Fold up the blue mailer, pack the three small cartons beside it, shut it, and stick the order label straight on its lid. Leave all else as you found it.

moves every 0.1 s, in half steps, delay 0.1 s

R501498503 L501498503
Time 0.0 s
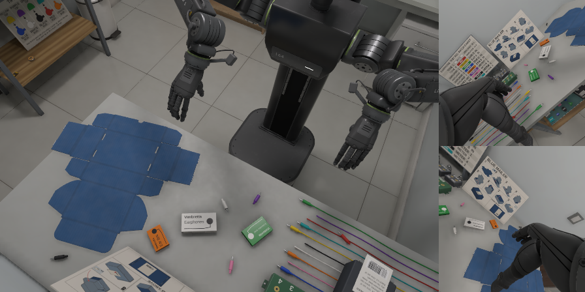C560 R488660372500600500446500416081t513490603i518589604m503590605r489590602l476588586e479618465 L593672345500600500554500584081t513510603i518411604m503410605r489410602l476412586e681638376

R501494503 L501494503
R501482503e499484497 L501482503e498482499
R501466503e499466497 L501464503e498464499
R501448503e501450498 L501446503e498446499
R500434504e501442498 L501432503e497438501
R498430503e501440498 L499430502e496436500
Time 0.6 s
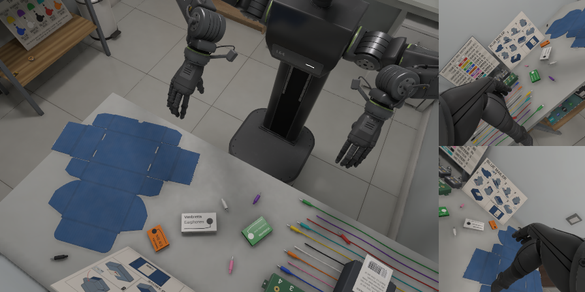C560 R488654372500600501446500416081t513490603i518589604m503590605r489590602l476588586e479612465 L593666345500600500554500584081t513510603i518411604m503410605r489410602l476412586e681631376

R499432502e501440498 L499434502e497438498
R499436502e501442498 L499438502e498438499
R501440503e501444498 L501442503e498442499
R501444503e501446498 L501442503e498444499
R501448503e499448497 L500448504e498446499
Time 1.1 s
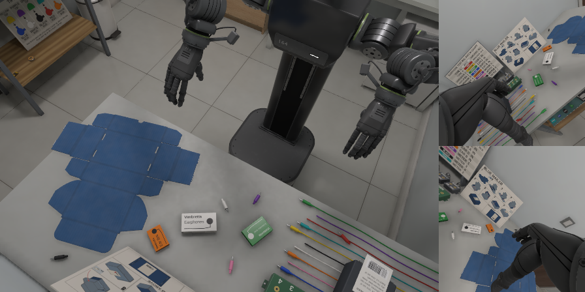C560 R488641372500600501446500416081t513490603i518589604m503590605r489590602l476588586e479600465 L593654345500600500554500584081t513510603i518411604m503410605r489410602l476412586e681620376

R501460503e497452498 L501460503e501450498
Re497468498
hold
hold
hold
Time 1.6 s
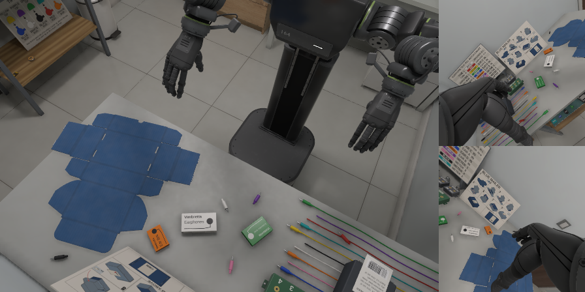C560 R488636372500600501446500416081t513490603i518589604m503590605r489590602l476588586e479594465 L593648345500600500554500584081t513510603i518411604m503410605r489410602l476412586e681614376

hold
B501497500
B503489500
B505480501
B508471502
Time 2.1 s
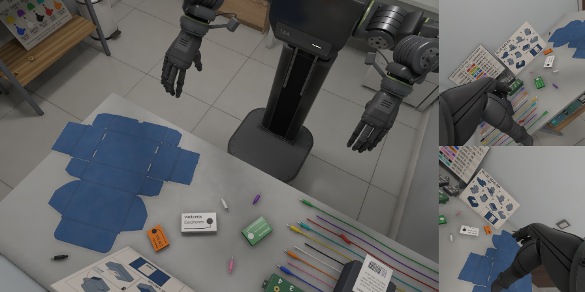C560 R485635373499600501446500416081t513490603i518589604m503590605r489590602l476588586e474594466 L590648346500600500554500584081t513510603i518411604m503410605r489410602l476412586e676613377

B511462502
B513453501
B514447502
B516442502
B517438502
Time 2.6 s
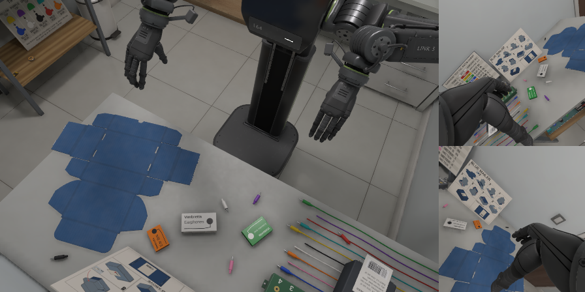C560 R459636380500600501447500415081t513490603i518589604m503590605r489590602l476588586e449594473 L564648354500600500553500585081t513510603i518411604m503410605r489410602l476412586e651613385

B518436503
L498498503 B518435503
B518435502
B517436502
B517440503
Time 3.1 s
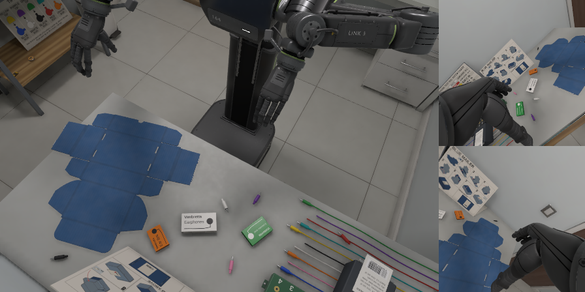C560 R425636390500600501448500415081t513490603i518589604m503590605r489590602l476588586e414594482 L530648365500600500552500585081t513510603i518411604m503410605r489410602l476412586e617613397

B516445503
B514451502
B511457501
B509466501
B507475501
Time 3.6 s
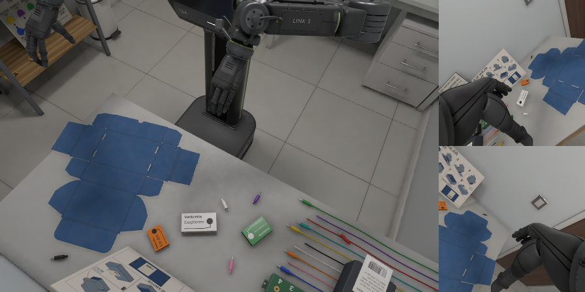C560 R399636396500600501448500414081t513490603i518589604m503590605r489590602l476588586e388594489 L505648372500600500552500586081t513510603i518411604m503410605r489410602l476412586e593613405

B504484501
hold
hold
hold
hold
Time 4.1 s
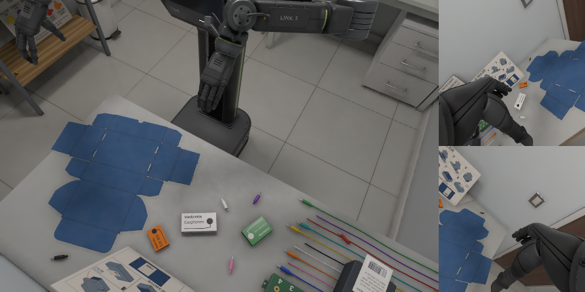C560 R397635397500600501448500414081t513490603i518589604m503590605r489590602l476588586e385594490 L503648373500600500552500586081t513510603i518411604m503410605r489410602l476412586e589613406

hold
hold
hold
hold
hold
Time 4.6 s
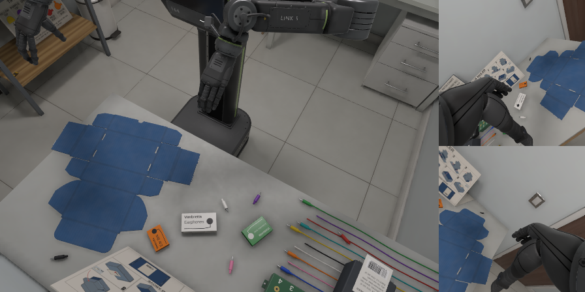C560 R396636397500600501448500414081t513490603i518589604m503590605r489590602l476588586e385594490 L502648373500600500552500586081t513510603i518411604m503410605r489410602l476412586e589613406

R488542493504496498500t500503501i500499501m500499500r500499500l500499500 L475530491502496497500e472488477
R474586485508494493500t500508502i500496501m500498500r500497500l500498501 L448562477505492496500r500502500l500501501
R460622477511490493500t500501500i500499500m500499500r500497500l500498501 L428590468507488492500t500495501i500503501m500502500
R456636472512490491500t500509502i500495501m500496500r500496500l500497502e481560461 L421602464507488492500t500498501i500502501r500502500e403476435
R456638472511488493500t500500499i500502499m500498500r500498500l500501500 L423608465507488492500t500494501i500504501m500504500r500502500l500501501e399490435
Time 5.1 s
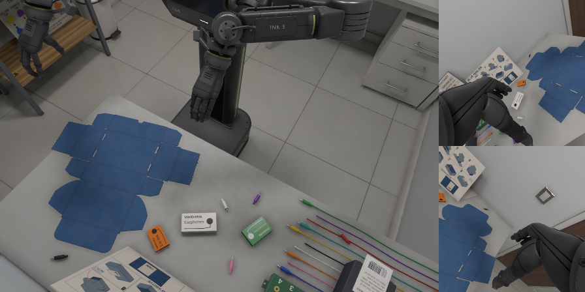C560 R392651394503600506452507412078t513494604i518583606m503588605r490586602l476586587e382601485 L493659369504600503547495588081t513507604i518413605m503412605r490412602l476413586e578609399

R457638475510488494500t500504501m500499500r500496500l500497502 L429610466507486492500t500499500r500503500e397510434
R458638476509488496500t500513501i500499500m500497500 L438616467508486493500t500496501i500501500m500501500l500502501e401532436
R457638475509488496500t500502500i500501499m500495500r500496500 L444618465507486495500t500491501i500501500m500501500r500504500l500503502e407548442
R458640473507488495500i500502499r500497500l500497501 L453624466507486495500t500499500i500499499m500503500l500502501
R458640473506488497500t500497499i500502498m500495500r500496500l500496502 L460628465507486495500t500495501i500497499m500502500r500504500l500502501
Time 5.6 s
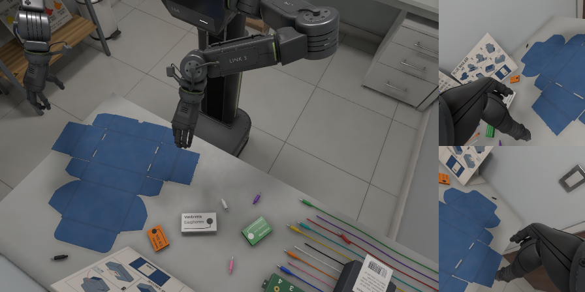C560 R383679388506599514460516410066t513502605i517578607m503582605r490581602l476582589e380614477 L481682361508599510538488592070t513500605i517421607m503415605r490417602l476417588e560614387

R458640473505488499500t500499500i500503499m500499500r500498500l500498501 L472630468506486497500t500502499i500494498m500502500r500502500e431576463
R458638473505488499500t500510501i500501500m500497500 L483632469506486497500t500498499i500500498m500505500r500505500l500502501
R458638473503488499500t500502500i500502499m500496500r500498500l501498501 L494632471507488500500i500504498l500503501
R459638474503488499500t500500499i500499499 L499634469508488502500t500498500i500505499m500505500r500504500l500503501
R458640476502488501500i500500499m500498500r500498500e539614444 L495632469506490506500i500501499m500504500
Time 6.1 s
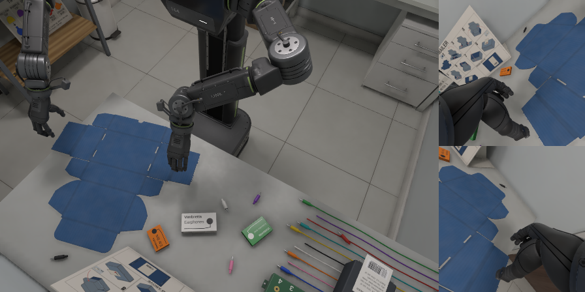C560 R375706382507598520469521407062t513504605i517580606m503577605r490578602l477579590e382633467 L477708355509598517529481594064t513499604i517424605m503421605r490422602l477421590e549628381

R459634479499488502500i500498499e548614445 L487624470505490507500i501500500l500502501
R471598486499490502500 L487590479503494506500l501502501
R482556495t500511500i500495501m500497500
Rt500501500i500498500m499500500 Ll500499500
Rt500498500m500501500 Li499500500l500499500
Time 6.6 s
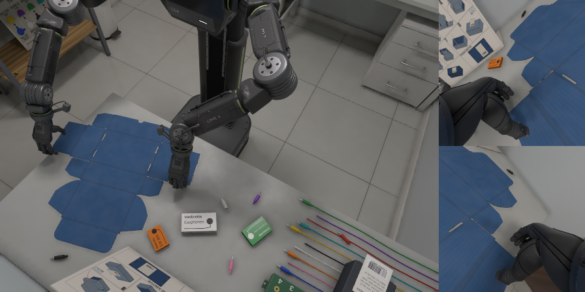C560 R369724379506598521474522406055t513508605i517576606m503575605r490577602l477578591e388648461 L475724351506598520526479594062t513498605i518423605m504424605r490423602l477423591e543637380

Rm500501500
Rt500497500 L500500500
hold
hold
hold
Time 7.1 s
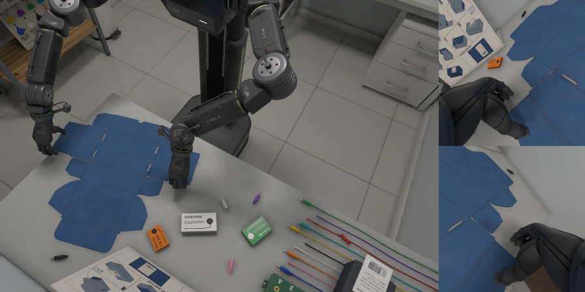C560 R369725379506598520474521406061t512502605i517576605m503576605r490577602l477578591e388648460 L475724350505598520526479594062t513498605i517423605m504424605r490423602l477422591e543638380

R504496505 L502498504
R503494506
hold
L501498503
hold
hold
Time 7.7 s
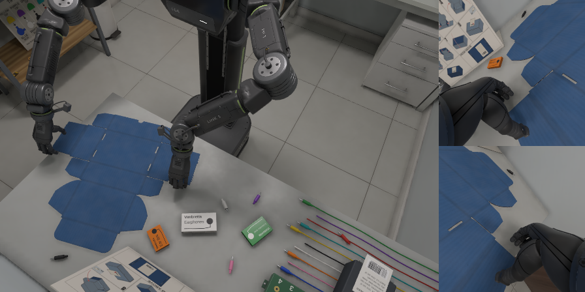C560 R369724380505598520474521406061t512502605i517576605m503576605r490577602l477578591e388648461 L475724351505598520526479594062t513498605i517423605m504424605r490423602l477422591e543638380

R514512504 L501514505
R526526503 L503528506
R528534507 L506534510
R525532512 L506530513
R523520529500504500500 L509520521500502500500e496506500
R524510551500508500500 L512510528500506500500e504500500
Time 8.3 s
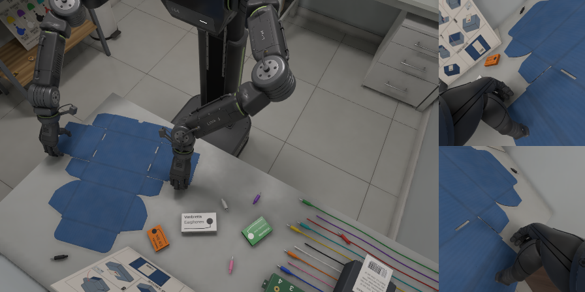C560 R373729380505598520474521406061t512502605i517576605m503576605r490577602l477578591e387649462 L476730352505598520526479594062t513498605i517423605m503424605r490423602l477422591e543641380

R528502567500512500500 L514502529500510500500e515500502
R533502579500514500500e457466554 L515502530500514500500e522508501
R537500584501514498500 L516502528500516500500i501501500e528512504
R541500588501516498500e458484566 L518502529502518501500e531510506
R544500592501518498500e461494572 L517502531503518499500i501502500e529510505
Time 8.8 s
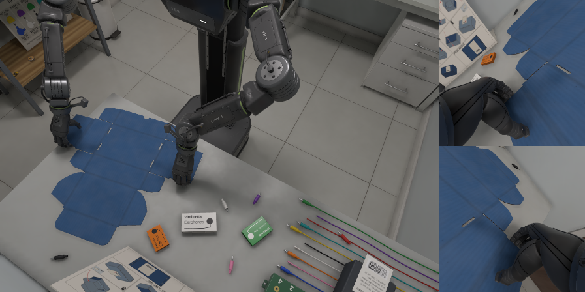C560 R379730393506598519466520408061t512502605i517577605m503576605r490577602l477578591e379642472 L478730357507598519533480592063t513498605i518422605m503424605r490423602l477422591e547641380

R546500596501520498500i501500500 L518500533503518499500e523502504
R547500599501520498500m500501500 L517502535501520498500m500500501
R549500600501520498500 L517502535500520500500
R548500597501518498500i500499500 L519502536500518500500i499501501
R548500590501516498500 L519502539503516499500
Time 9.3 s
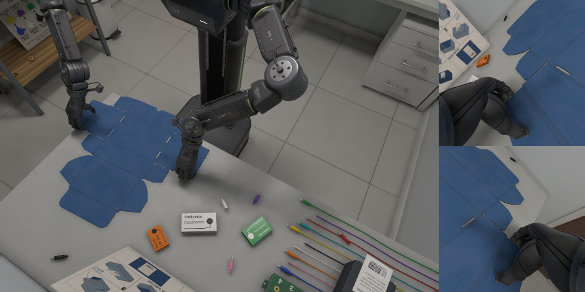C560 R388730412509598518455520413062t512502605i518577605m503577605r490577602l477578591e372642487 L481730363509598518545480587063t513498605i518424605m503423605r490423602l477422591e553641381

R541500577e487502546 L523502543503512499500i499500500m500501500
R535500564m500499501 L526502547
R530500552 L527502545
R524500542 L524502539
R515500530 L518502529
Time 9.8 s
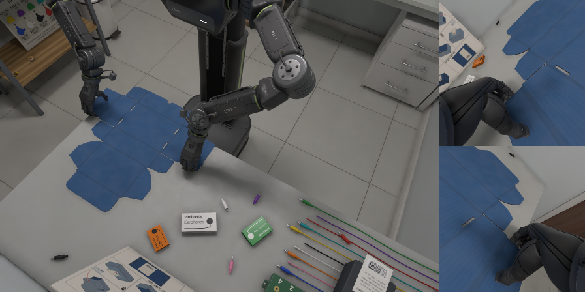C560 R395730426510598517450520416061t512502605i518576605m503577606r490577602l477578591e370643495 L486730371510598517551480584063t513498605i517423605m503423605r490423602l477422591e558641383

R509502517
Li501500500
Rm500499500
hold
Ri500501500 Lm500501500
R501496503m500499500 L502498501i500501500
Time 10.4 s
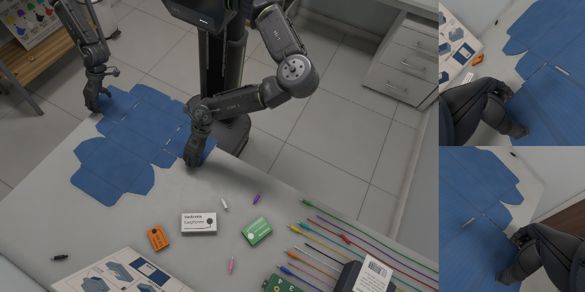C560 R397730428510598517450520416062t512502605i518576605m503577605r490577602l477578591e370643496 L487730373510598517551480584063t513498605i518423605m503423605r490423602l477422591e559642383

R494474499 L501476494
R488450493 L501450487
R488426493 L501426487
R493420496e494458515 L500420493e516458505
R498438499m500501500e496468511 L501438498
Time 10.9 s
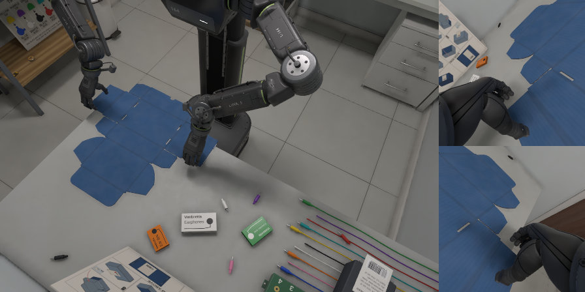C560 R395721427511598517450520416061t512502605i518577605m503576606r490577602l477578591e369638499 L487721371510598518550479584062t513498605i518424605m503424605r490423602l477422591e562637384

Ri500499500e502478501
hold
hold
hold
hold
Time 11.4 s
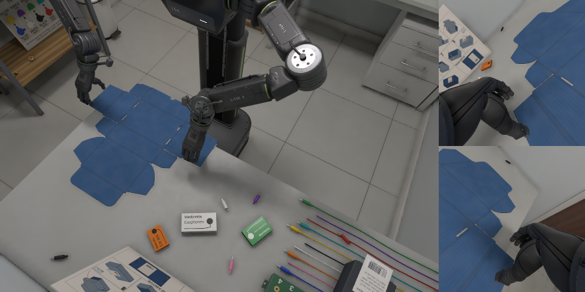C560 R395717427511598518450521416061t512502605i518576605m503577606r490577602l477578591e369635500 L487717371510598518551479584062t513498605i518424605m503424605r490423602l477422591e563635384

hold
R501498503
B496500500
B483499500
B469498500
B463498500
B467498500
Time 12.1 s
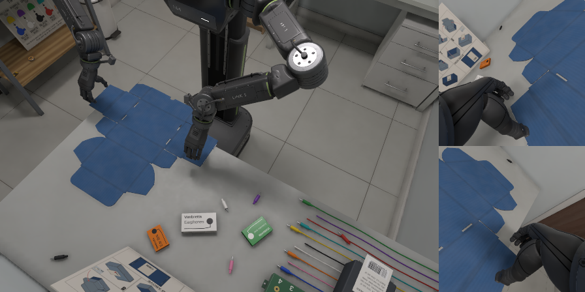C560 R399717434511598518450521416062t512502605i518576605m503577606r490577602l477578591e374635510 L491717379511598518551479584062t513498605i518424605m503424605r490423602l477422591e568634394

B481499500
hold
hold
hold
hold
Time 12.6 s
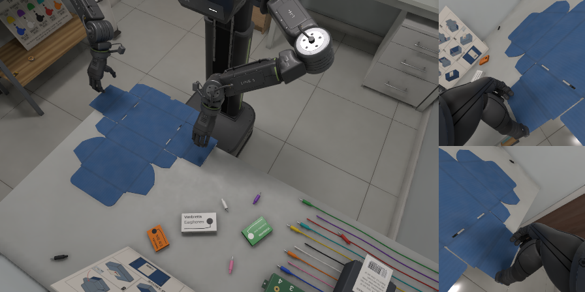C560 R402717440511598518450521416061t512502605i518576605m503577606r490577602l477578591e376635513 L494717384511598518550479584062t513498605i518424605m503424605r490423602l477422591e570635398

hold
hold
hold
hold
hold
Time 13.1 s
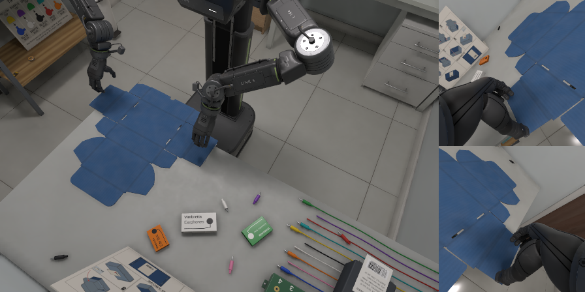C560 R402716441511598518450521416061t512502605i518576605m503577606r490577602l477578591e376635514 L495717385510598518551479584062t513498605i518424605m503424605r490423602l477422591e570635398

hold
hold
R497464494499502497500 L505476507
R488436484498506492500i500501500 L505456512i500499500m500499500r500499500l500499500
R482434476496516484500 L504452521499504502500
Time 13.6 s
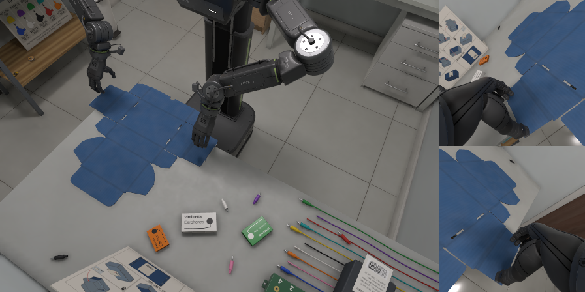C560 R402714440512598517449521416061t512502605i518576605m503577606r490577602l477578591e376634515 L495715385510598518551479584062t513498605i518424605m503424605r490423602l477422591e571634399

R480452475494524474500t500499500l500501500 L504462530498510503500t500501500i500498500m500498500r500498500l500499500
R478472474491530467500 L500484537496516507500
R477484471490532465500m500501500r500501500 L497504542495520509500t500502500i500498500m500498500r500498500l500498499
R477488471489534464500 L493516544493522508500
R476490473490534462500i500501500 L494522547492524509500t500502500i500498500m500498500r500498500l500498499
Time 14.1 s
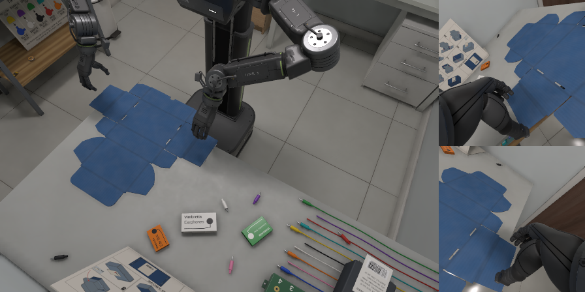C560 R398706435532594509440528425063t512501605i518577605m503577606r490577602l477578591e376633517 L495711391508599515558483580066t513500605i518422605m503422605r490421602l477421590e575634400

R476490473490534462500 L494522547492524509500t500502500m500498500
R476490473490534462500t500499500e500508500 L493524549494524510500t500502500i500497500m500497500r500498500l500498499
R478490474489534464500e499508502 L494524547494524510500t500502500m500498500
R478492474489534464500m500501500r500501500l500502499e499508502 L493524549494524510500t500502500i500498500m500498500r500498500
R478492474489534464500 L494524547494524510500r500498500
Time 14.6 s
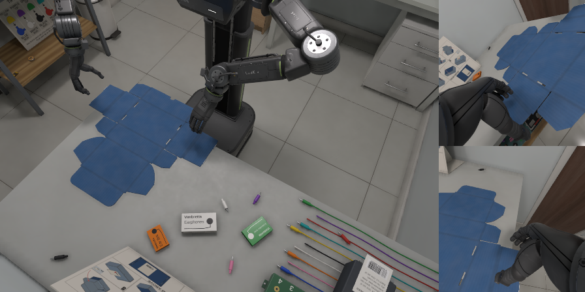C560 R395704428556583493433540437064t512501605i518578605m503578606r490578602l477578591e376635518 L493715400504600509571491570072t513503605i518418605m503418605r490418602l477418589e576638401

R478492474491534463500i500501500 L493524549494524510500t500502500i500498500m500498500r500497500l500499500
R479498472491534463500l499502499 L494526547491524511500r500498500
R482502471490534462500t500499500l499503499 L493526549491524511500t500502500i500498500m500497500r500498500l500498499e506538506
R483508469490534462500 L493524549492524509500m500498500
R483514469489534464500m500501500r500501500 L494524547494524510500t500502500i499498500m500498500r500498500l500498499
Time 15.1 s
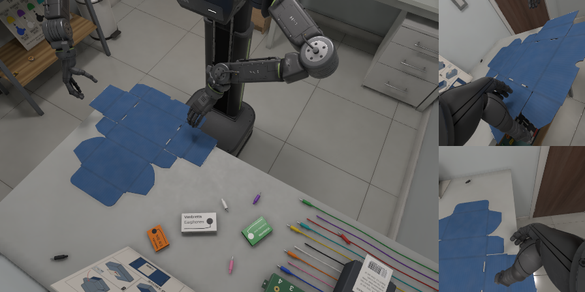C560 R391703422572565474432554450066t512500605i518578605m503578606r490579602l477578591e376639518 L491721409498600503582500557078t513506605i518415605m503416605r489415602l477417588e577644402

R486518469489536464500 L494524547494524510500
R486524469491536463500i500501500 L494524547494526510500t500502499i500498500m500498500r500498500l499497498
R487524467491536463500 L494524547492526509500r500498500l500498499
R488526468491534463500t500499500 L494524547494524510500t500502499i500499499m500497500r500498500l500498499
R489526466489534464500 L494526547493524512500m500498500r500498500
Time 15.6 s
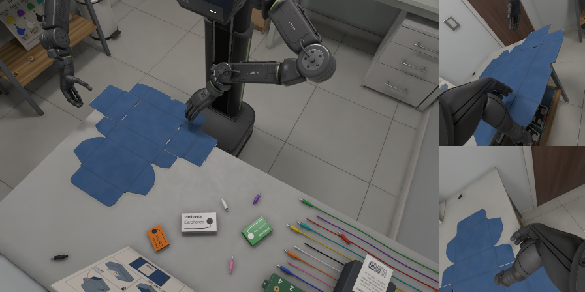C560 R388707414577543452438569462067t512500605i518579605m503579606r490580602l477580590e377646515 L489725418492600499590508542081t513508604i518414605m503413605r489412602l477415587e577650403

R489526466489534464500m500501500r500501500l500501500 L494526547493524512500t500501500r500499500
R489526466489534464500 L494524547492524509500t500502500i500496499m500499500r500498500l500498499
R489526466490536462500i500501500 L495524545492524509500m500499500r500499500
R489528466491536463500 L497516533
R489528466491536463500m500501500
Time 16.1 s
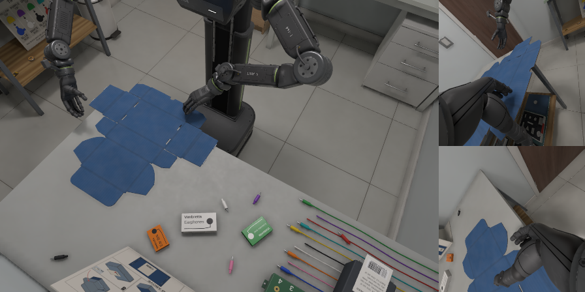C560 R386711406572519433450581470069t512499605i518580605m503580606r490580602l477580590e379656512 L487730427485599496595516526081t513511603i517412605m503411605r489410602l477412586e576656404

R489528466491534463500
R491530467490534462500t500499500r500501500l500502499
R492530466490534462500 L501500503
R493530468490534465500
R494520478493526475500
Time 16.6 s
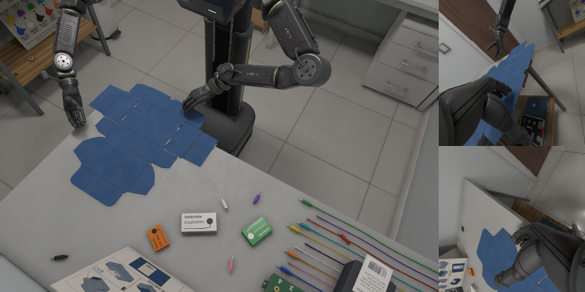C560 R383717399557498418466590474070t512498604i518580605m503581606r490581602l477580590e384667508 L487731428483598496596517524081t513511603i517412605m503411605r489410602l477412586e576657404

hold
hold
R502500501499502497500
hold
hold
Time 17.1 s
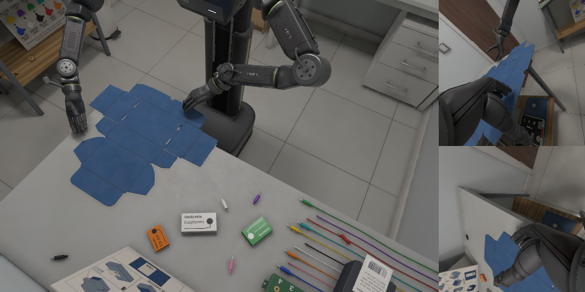C560 R383719396548491413472593475070t512498604i518580605m503581606r490581602l477580590e385669507 L487731428483598496596517524081t513511603i517412605m503411605r489410602l477412586e576657404

hold
R502498501
hold
R501498498
hold
R501498498
hold
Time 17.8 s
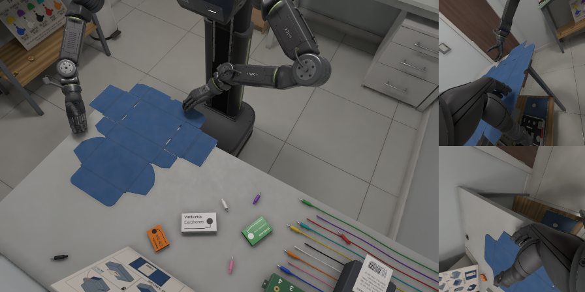C560 R383719396549491413472593475070t512498604i518580605m503581606r490581602l477580590e386669507 L487731428483599496596517524081t513511603i517412605m503411605r489410602l477412586e576657404

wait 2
Lt515493502i501495498m500497500
Lt540468497i502485493m500486497r500494498l499499499
Lt550442483i504474483m500476493r498486494l497497498
Lt533424466i504474481m500471487r497480490l493491493
Lt499429460i503484486m501478487r497478486l491486487
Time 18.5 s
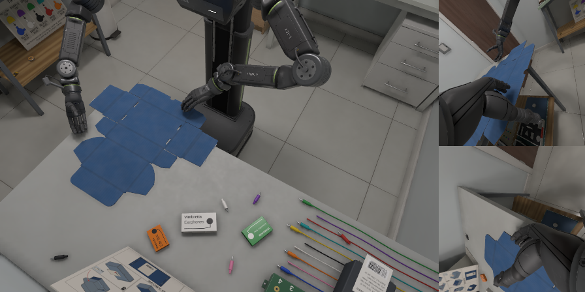C560 R383719396549491413472593475070t512498604i518580605m503581606r490581602l477580590e386669507 L487731428483599496596517524067t559473597i520394595m503392601r488401599l475412586e576657404

Lt482453473r498485489l493488489
Li501496496m500492492r499491492
Lt492494497i501495494m500494494r499494494
L502504501t496498500m500496496r499496495l499498497
L502522504i500497496l499499499
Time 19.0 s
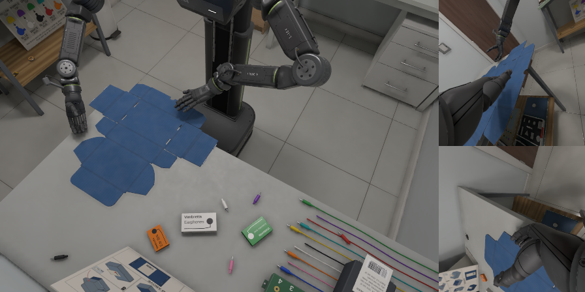C560 R383719396549491413472593475070t512498604i518580605m503581606r490581602l477580590e386669507 L487731428483599496596517524024t548414563i522382585m504372586r486380584l467400575e576657404

L503540506e487522502
L504548509l499498497e486528504
L504546509e491526504
R501498503 L503540506e491524504
L504534505l500498497e493520505
